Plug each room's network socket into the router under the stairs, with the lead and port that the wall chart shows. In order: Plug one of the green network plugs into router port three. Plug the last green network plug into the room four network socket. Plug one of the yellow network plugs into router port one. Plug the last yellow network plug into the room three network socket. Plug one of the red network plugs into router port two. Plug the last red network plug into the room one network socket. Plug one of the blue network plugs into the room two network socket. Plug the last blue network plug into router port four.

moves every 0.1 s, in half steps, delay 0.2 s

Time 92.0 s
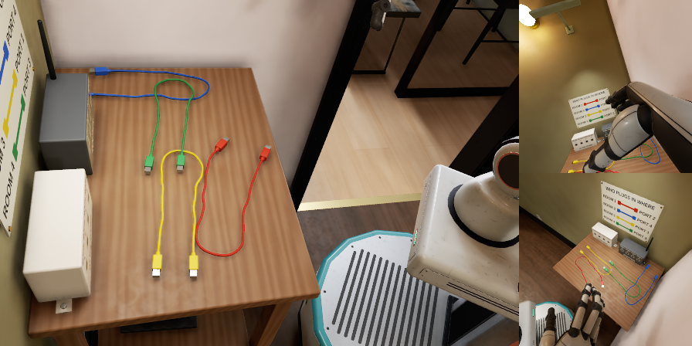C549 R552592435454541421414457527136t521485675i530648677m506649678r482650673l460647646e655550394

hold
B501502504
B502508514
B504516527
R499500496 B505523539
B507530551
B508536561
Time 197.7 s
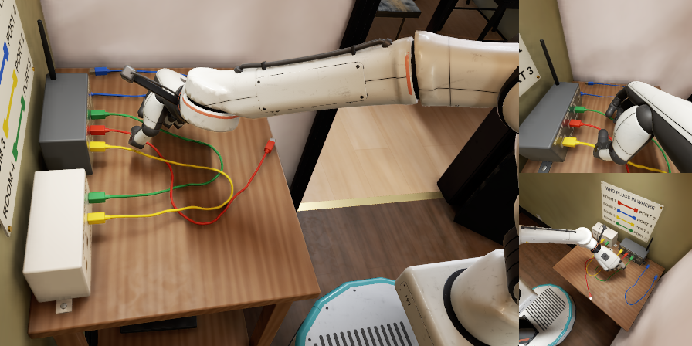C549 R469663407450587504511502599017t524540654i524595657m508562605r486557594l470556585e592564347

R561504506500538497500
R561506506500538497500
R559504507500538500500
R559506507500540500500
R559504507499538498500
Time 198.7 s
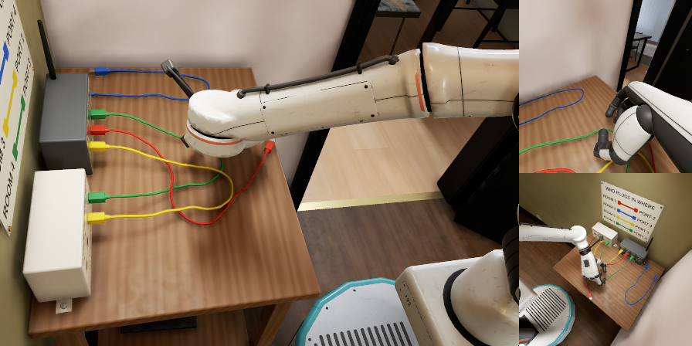C549 R500665412464587534571502570017t524540655i524594657m508562605r486557594l470556585e593563345

R559506510500540500500
R559506510500538500500
R559504510499538498500
R556506509499538498500
R549514507500538497500
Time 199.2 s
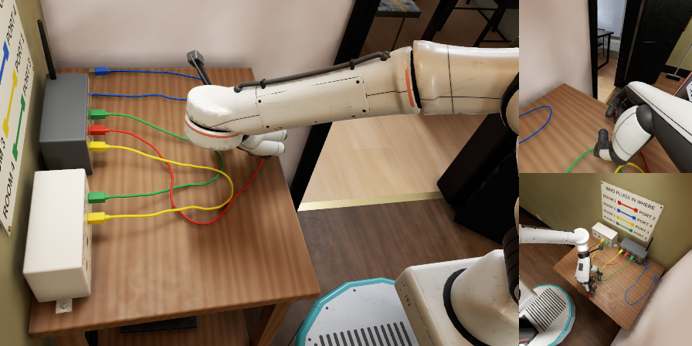C549 R517667415478587544591503541017t524540655i524594657m508562605r486557594l470556585e591564347

R541524506502538499500
R528532506500534500500
R518534504499528498500
R508528501499518498500
R503520500500510500500
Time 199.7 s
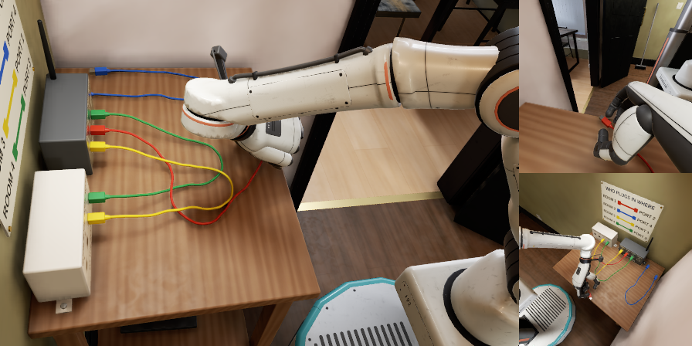C549 R529673418496587549600502505017t524540655i524594657m508562605r486557594l470556585e585570352

R502508499
R500504500498502501500
hold
hold
R502502499
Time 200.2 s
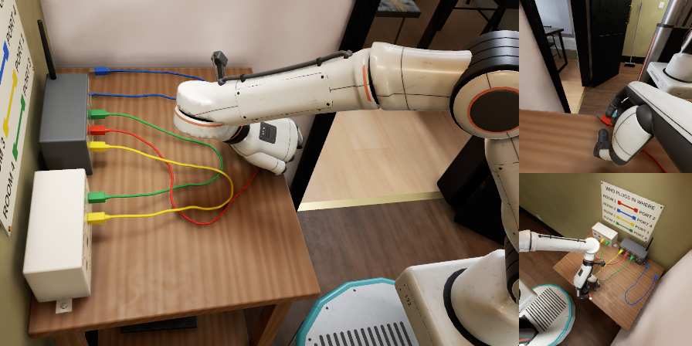C549 R530676418500587549600502497016t524540655i525593655m508562605r486557594l470556585e583572354

Ri499500502
Ri499501502
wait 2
R506504498501510502500
R510506497501520502500i499502502
R513508494500526500500
R513508494500524500500
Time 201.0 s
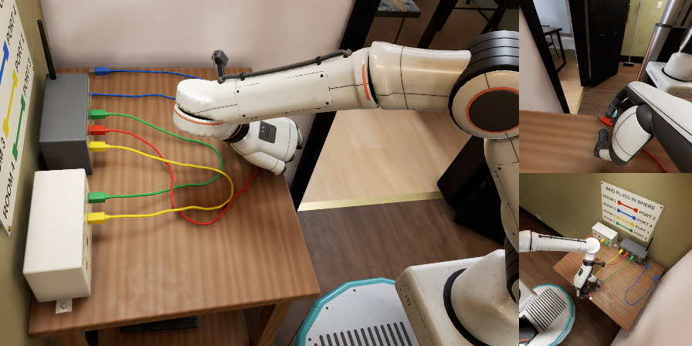C549 R531676417501587549600502495016t524540655i524592656m508562605r486557594l470556585e582572354

R508508497501514502500i499502501
Ri500500499
Ri500499499
hold
hold
